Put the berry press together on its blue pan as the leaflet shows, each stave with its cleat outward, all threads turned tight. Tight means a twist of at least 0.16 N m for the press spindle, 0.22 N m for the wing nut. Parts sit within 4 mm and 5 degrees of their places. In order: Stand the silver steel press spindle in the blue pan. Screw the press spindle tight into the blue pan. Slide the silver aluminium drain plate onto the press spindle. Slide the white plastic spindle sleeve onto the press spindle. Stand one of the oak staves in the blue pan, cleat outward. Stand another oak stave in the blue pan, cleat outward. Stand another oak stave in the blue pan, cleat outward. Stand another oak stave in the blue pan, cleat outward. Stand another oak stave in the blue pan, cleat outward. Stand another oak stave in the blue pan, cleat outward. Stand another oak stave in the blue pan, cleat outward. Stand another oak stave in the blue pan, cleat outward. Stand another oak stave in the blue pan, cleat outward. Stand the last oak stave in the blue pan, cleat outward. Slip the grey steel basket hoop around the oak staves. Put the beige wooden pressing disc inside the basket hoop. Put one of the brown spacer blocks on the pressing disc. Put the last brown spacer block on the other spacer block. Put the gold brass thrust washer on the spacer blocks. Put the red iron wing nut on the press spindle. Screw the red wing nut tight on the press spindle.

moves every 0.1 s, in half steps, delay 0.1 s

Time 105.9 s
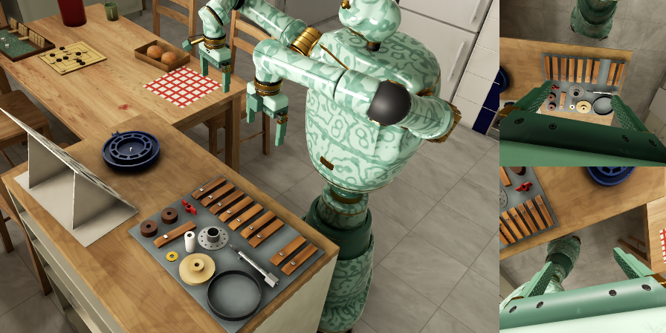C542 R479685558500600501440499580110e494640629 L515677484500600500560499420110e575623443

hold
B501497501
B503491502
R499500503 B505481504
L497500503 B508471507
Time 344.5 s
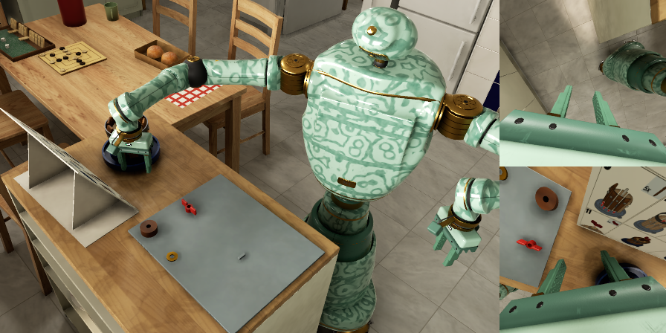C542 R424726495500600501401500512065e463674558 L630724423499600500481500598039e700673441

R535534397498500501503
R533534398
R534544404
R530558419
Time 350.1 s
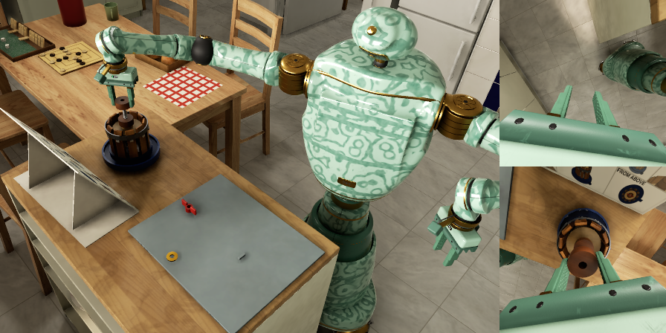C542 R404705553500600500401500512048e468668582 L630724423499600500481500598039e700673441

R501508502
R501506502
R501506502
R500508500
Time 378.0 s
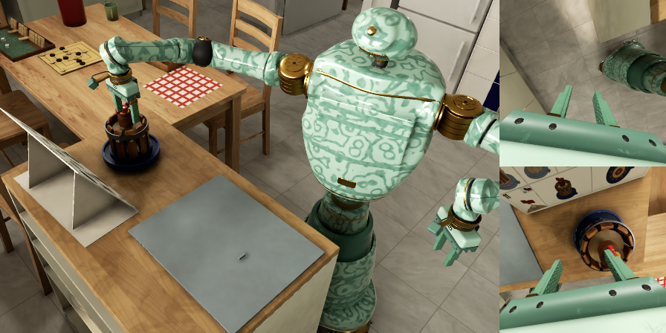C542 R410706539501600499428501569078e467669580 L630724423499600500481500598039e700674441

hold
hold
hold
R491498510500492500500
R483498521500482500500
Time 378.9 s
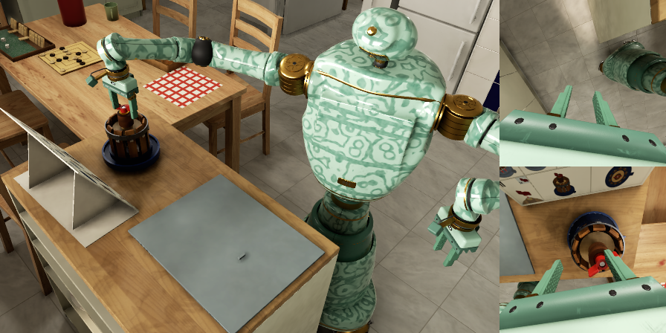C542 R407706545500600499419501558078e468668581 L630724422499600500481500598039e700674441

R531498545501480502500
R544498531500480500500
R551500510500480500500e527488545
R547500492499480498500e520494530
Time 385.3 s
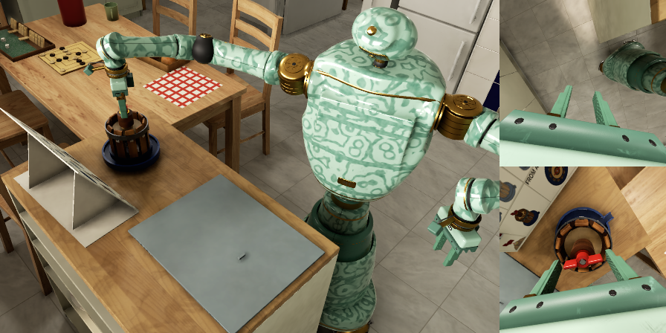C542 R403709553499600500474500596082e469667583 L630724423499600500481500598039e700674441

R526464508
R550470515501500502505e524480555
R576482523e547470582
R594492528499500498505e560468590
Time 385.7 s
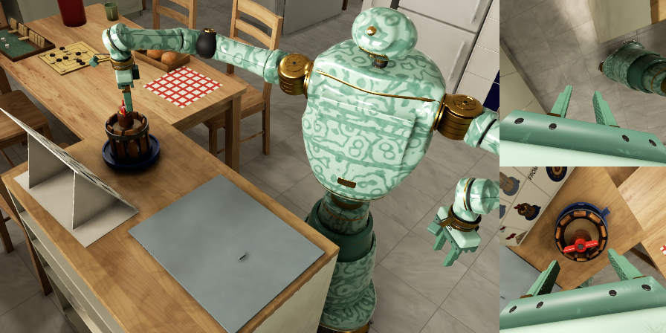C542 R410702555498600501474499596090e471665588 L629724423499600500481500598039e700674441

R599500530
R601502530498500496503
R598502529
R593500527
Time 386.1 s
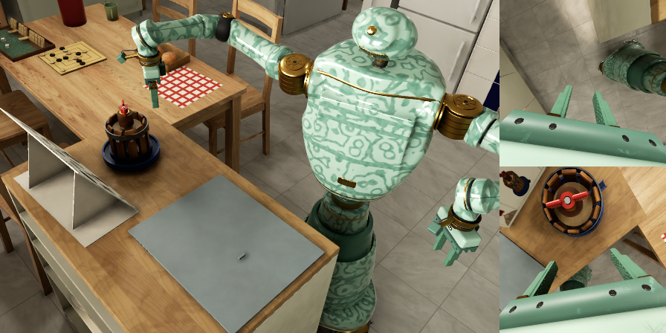C542 R430702561498600501474499596098e484658606 L630724423499600500481500598039e700673441

R574500519
R552500514e536496526
R526502508
R508502503499500498503
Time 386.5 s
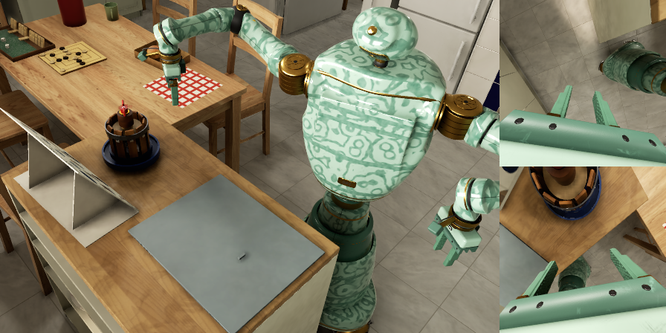C542 R444702565499600500473499596098e496655615 L630724423499600500481500598039e700674441

hold
hold
hold
hold
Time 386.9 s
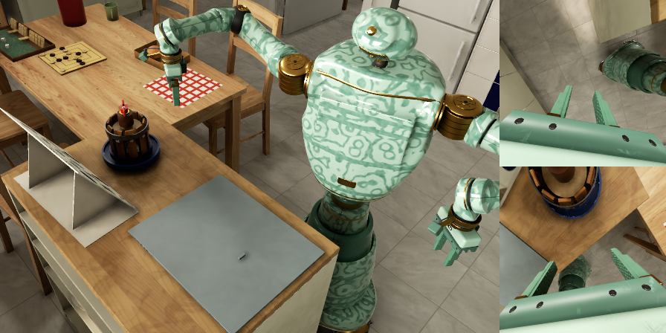C542 R444702565499600500474500596101e496656616 L630724423499600500481500598039e700674441

hold
hold
hold
hold
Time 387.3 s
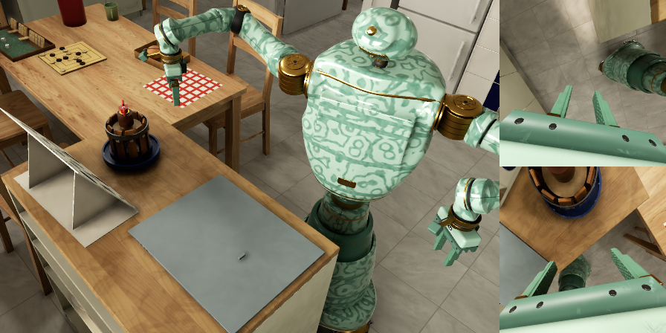C542 R444703565499600500474500596101e496656616 L630724423499600500481500598039e700674441

hold
hold
hold
hold
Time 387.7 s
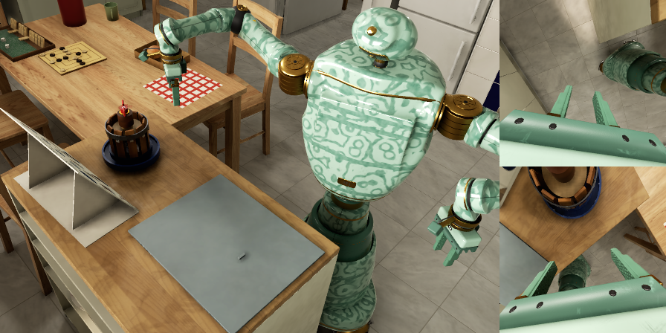C542 R444702565499600500474500596101e496656616 L630724423499600500481500598039e700674441

done
